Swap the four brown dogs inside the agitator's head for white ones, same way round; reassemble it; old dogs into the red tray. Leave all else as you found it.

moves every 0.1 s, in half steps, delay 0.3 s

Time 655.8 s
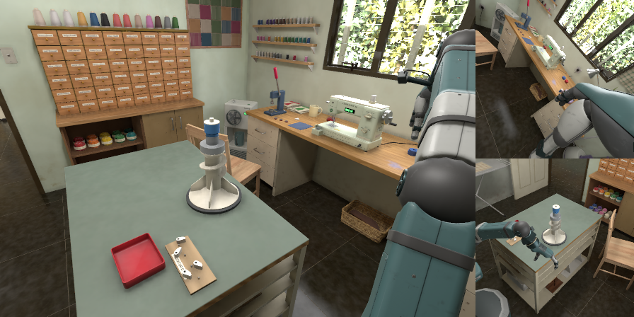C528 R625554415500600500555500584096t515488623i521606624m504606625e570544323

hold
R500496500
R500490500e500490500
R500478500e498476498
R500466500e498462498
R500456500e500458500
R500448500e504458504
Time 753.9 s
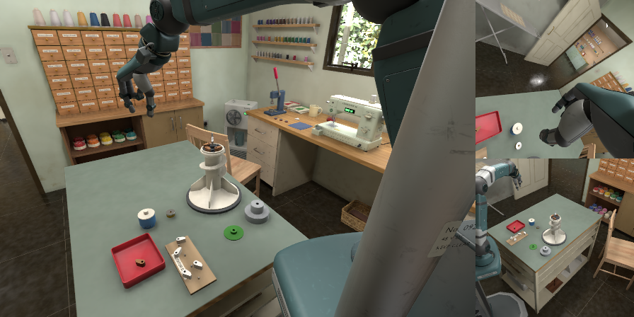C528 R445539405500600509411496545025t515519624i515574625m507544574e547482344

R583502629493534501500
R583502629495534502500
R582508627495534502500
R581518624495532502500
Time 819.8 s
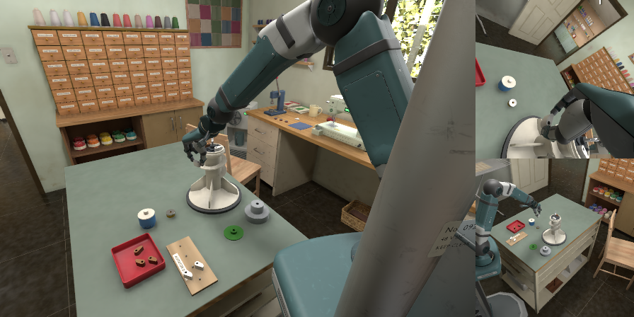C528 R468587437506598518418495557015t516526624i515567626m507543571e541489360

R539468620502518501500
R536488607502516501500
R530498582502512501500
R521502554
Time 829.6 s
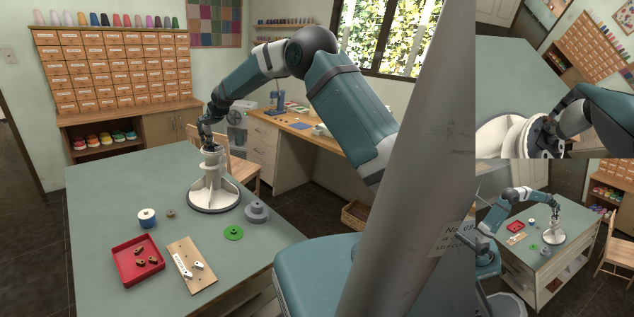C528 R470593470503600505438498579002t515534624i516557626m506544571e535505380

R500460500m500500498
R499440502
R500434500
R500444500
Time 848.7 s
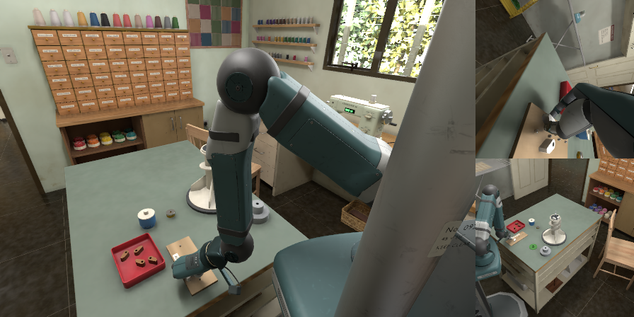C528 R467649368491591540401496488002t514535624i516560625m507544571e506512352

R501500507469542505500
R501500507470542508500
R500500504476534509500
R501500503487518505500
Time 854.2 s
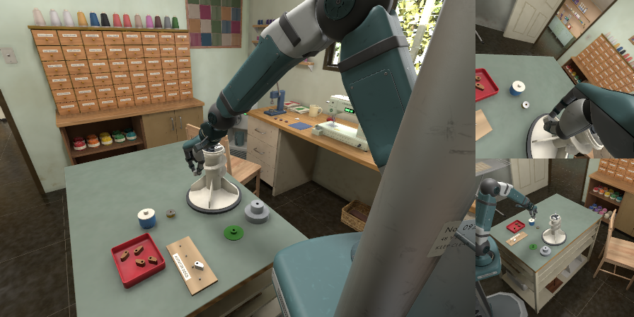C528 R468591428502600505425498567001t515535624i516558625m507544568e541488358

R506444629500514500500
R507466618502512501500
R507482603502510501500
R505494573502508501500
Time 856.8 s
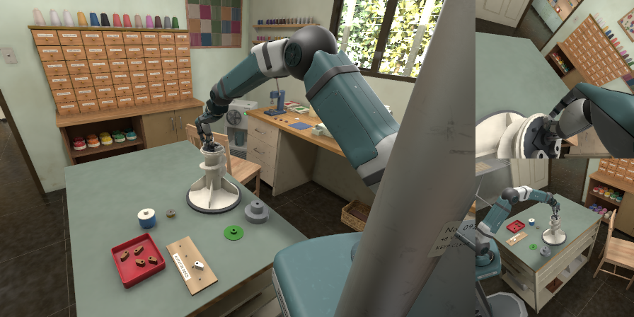C528 R470593471506600507434499575001t516535624i516558625m507544568e534506381

hold
Rt500503499i500498499
Rt499500500i500499500
Rt500498500i500502500
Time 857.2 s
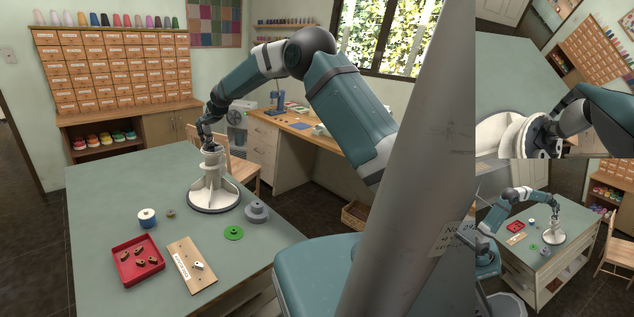C528 R470593471506600507434499575001t516535624i516558625m507544568e534506381

Rt500496500i500503500
hold
hold
hold
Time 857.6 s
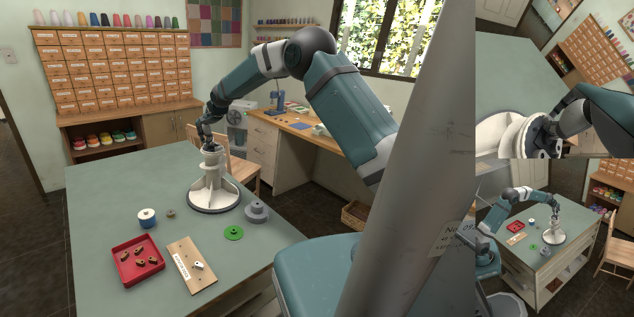C528 R470593471506600507434499575003t516534625i516559626m507544568e534506381

Rt499497500
R500494500
R500482500
R501468498t499496501
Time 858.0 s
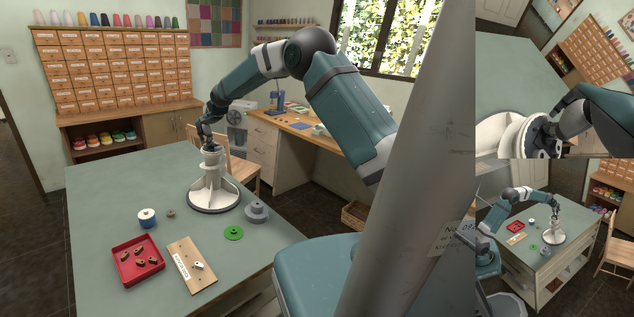C528 R470593471506600507434499575005t517533624i516561625m507544568e534506381

R501460498t500499501m500500502
R500454500t500501500
R500452500m499501503
R500452500t499501500m499500502
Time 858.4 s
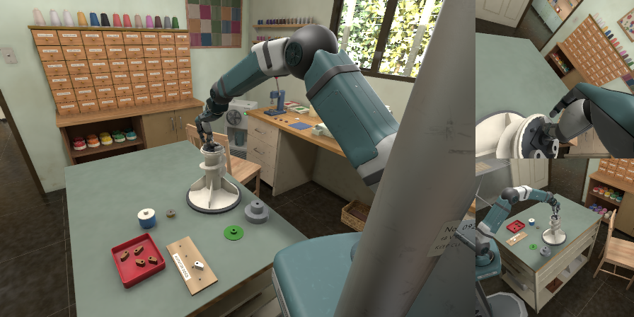C528 R470589471506600507434499575008t516530624i516561625m507544568e535504379

R499452497m500500502
R501464487m500500502
R503486470498498499500m500500502
R504514449i499501500m500500502
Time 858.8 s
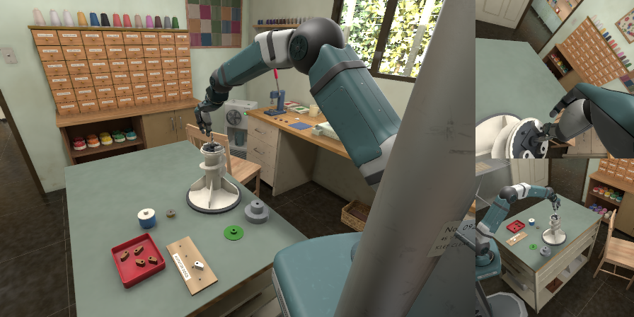C528 R470579471506600507434499575007t515531624i516562626m506544571e537502377

R504540427497496501500
R506560408499496502500m500500501
R508570393496494503500
R507576386496492503500
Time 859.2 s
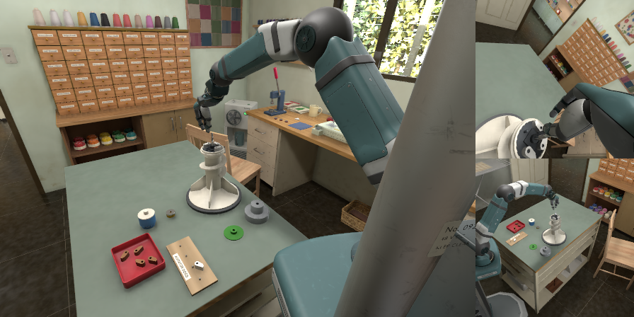C528 R470578463506600506433499574007t515531625i515562626m506544573e538497372

R508578384497492501500
R506578384497490501500
R507576382496490500500
R505576381495490502500
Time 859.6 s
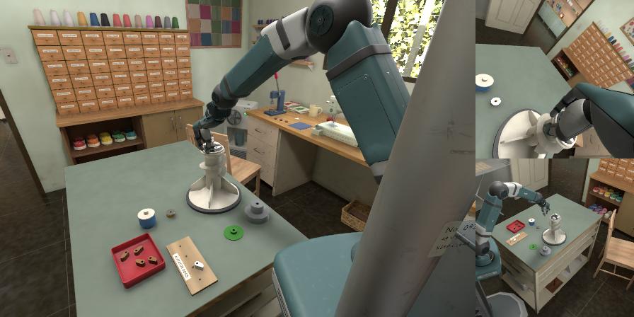C528 R472593441504600505429499571008t515531625i515563626m506544574e540491364

R504578383495488502500
R504578383496486500500
R505578381496486500500
R505578381496484503500
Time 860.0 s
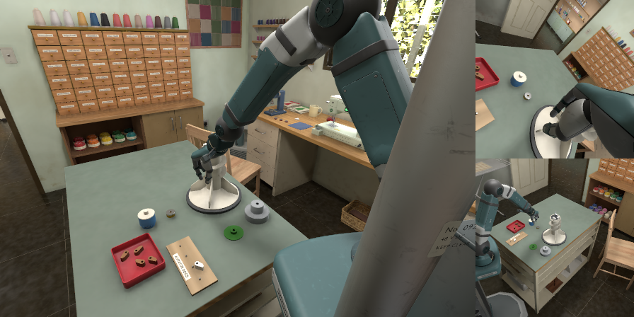C528 R474608418503600503425500566008t515531625i515563626m506544574e538490359

R504578383496484503500
R505576396496484500500
R502576419496488500500
R500566449497492501500
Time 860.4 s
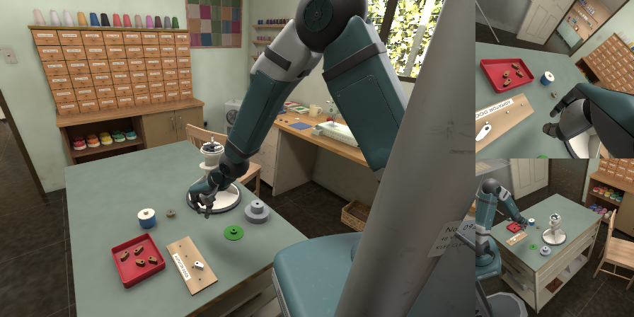C528 R475625394501600502418500557008t515531625i515563626m506544574e530493357

R498550475
R498528490500498500500
R499512497
hold
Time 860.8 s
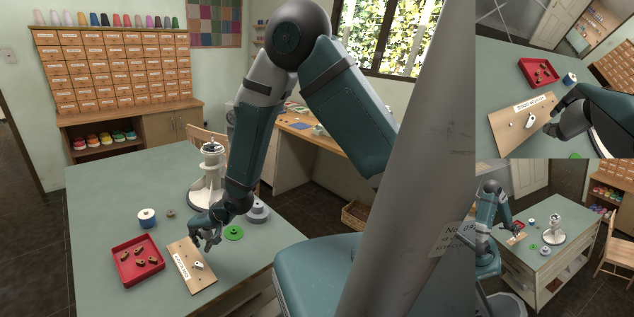C528 R476639380501600500414501551008t515531625i515563626m506544574e519501358

hold
hold
hold
hold
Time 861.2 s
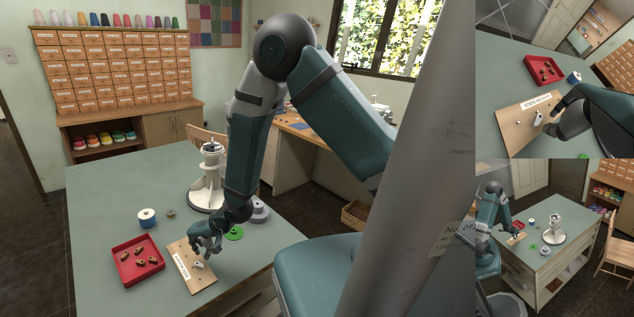C528 R475641379501600500414501550008t515531625i515563626m506544574e518502359

hold
R498504495500498500500t500490500i500510500
R494508489500496500500
R492512485500494500500
R489512486
R493512490500496500500
R497514496
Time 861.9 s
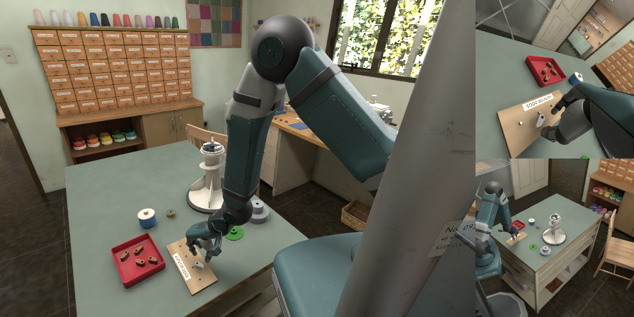C528 R474643378501600500412501548021t515522625i515572626m506544574e516504358

R501518498
R500520500
R500518500
R500514500
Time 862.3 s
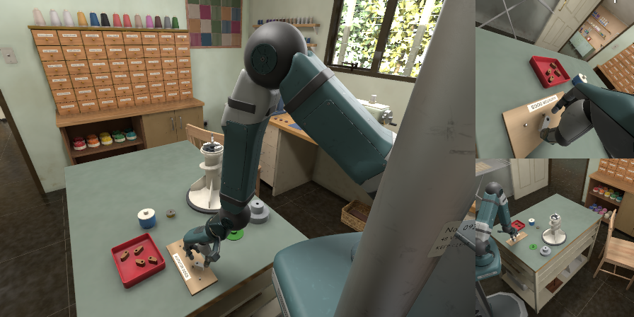C528 R474646376501600500412501547022t515521625i515573626m506544574e514506359

hold
R500502500
R500500500
hold
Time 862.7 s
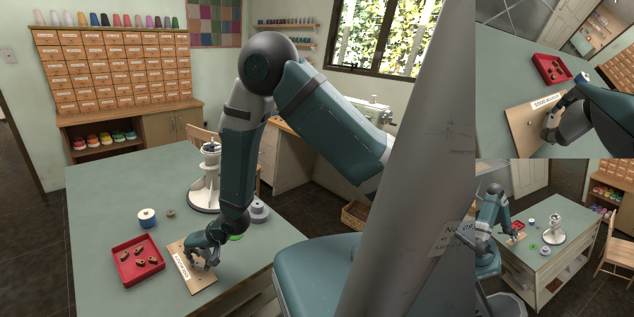C528 R474649376501600500412501547022t515521625i515573626m506544574e512509360

hold
Rt500507500i500494500
hold
Ri500494500
Rt500501499i500498499
Rt500503499i500496499m500499499
Rm500499498
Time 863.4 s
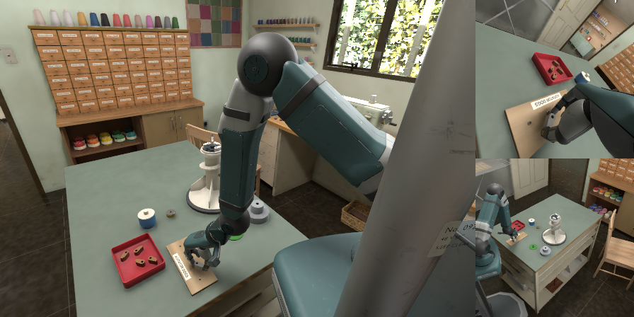C528 R473649376501600500412501547016t515526625i515569626m506544574e512509360

Rt500504499m500500497
hold
R502496501
R502488501
R500474500
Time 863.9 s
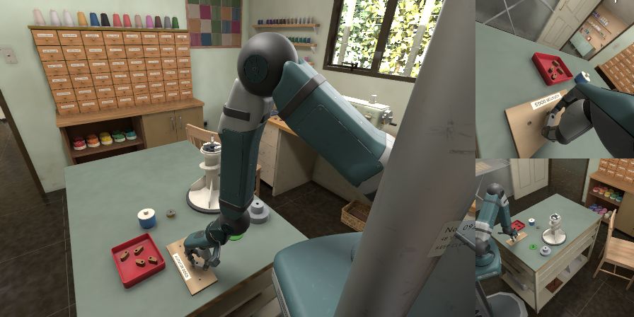C528 R473649376501600500412501547015t515526624i515568626m506544571e512509360

R500464500
R500446509500502500500
R500424524500506500500
R500408551500512500500
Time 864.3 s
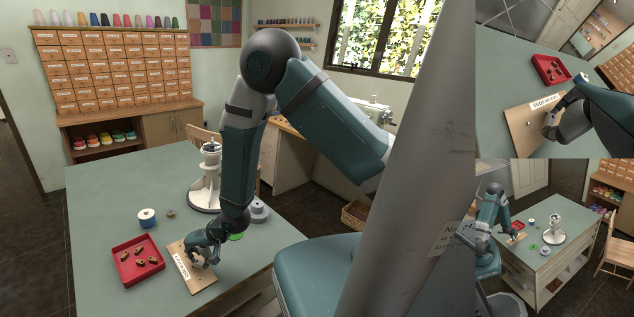C528 R474645376501600500412501547015t515526624i515568626m506544571e515505358

R499406581500518500500
R499412606500522500500
R499418615500522500500
R500420617501520498500
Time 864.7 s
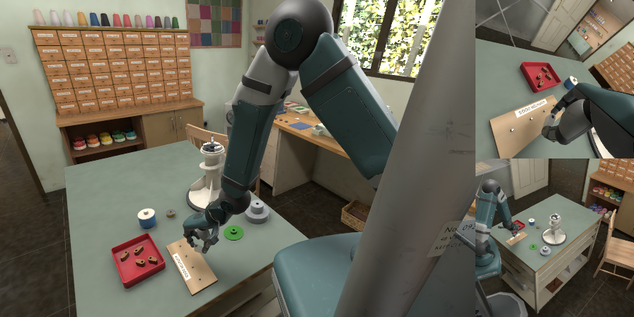C528 R473630383501600500414501552015t515526624i515568626m506544571e528493355

R501420620501520498500
R501420620500520500500
R503420621500518500500
R503420621502516501500
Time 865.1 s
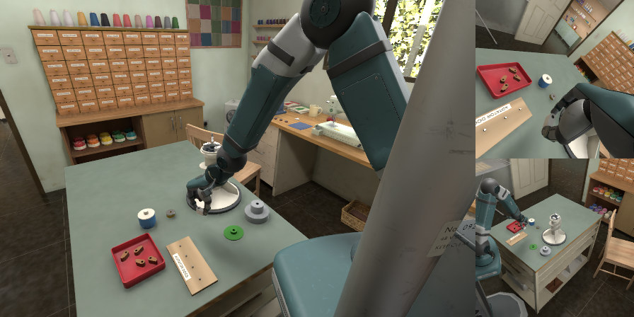C528 R473613406501600500423501564015t515526624i515568626m506544571e538489357

R501420620502516501500
R501422620500516500500
R502422618500514500500
R502428609502512501500
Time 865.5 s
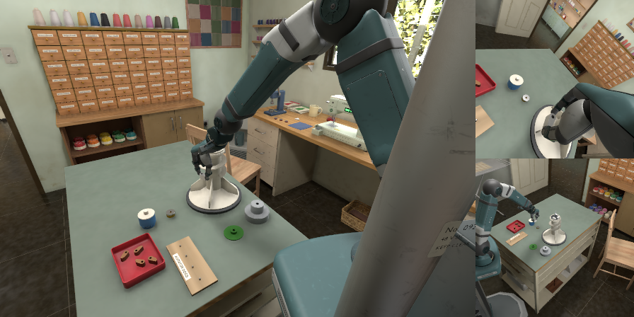C528 R473596430501600500432501573015t515526624i515568626m506544571e541489361

R502436594502510501500
R504450572
R501468549500504500500
R501482527
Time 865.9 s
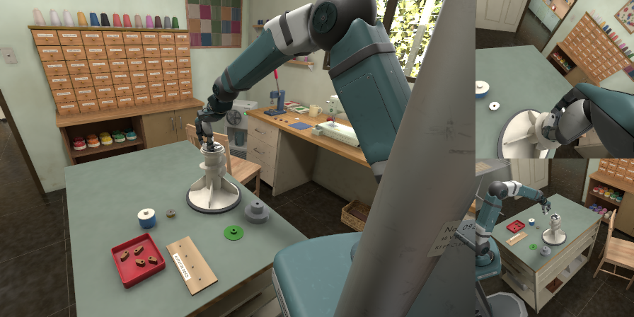C528 R472581453501600499440501580015t515526624i515568626m506544571e541493369

hold
R501498503502500501500
R500500500
hold
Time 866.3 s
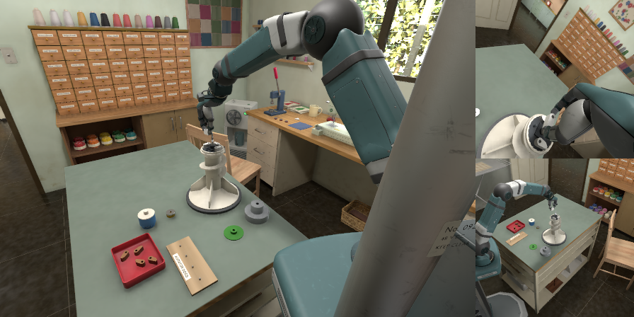C528 R472575462502600499442502581015t515526624i515568626m506544571e540496372

hold
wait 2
R501510498503496499500
R501524498505492498500
R501548498505492498500
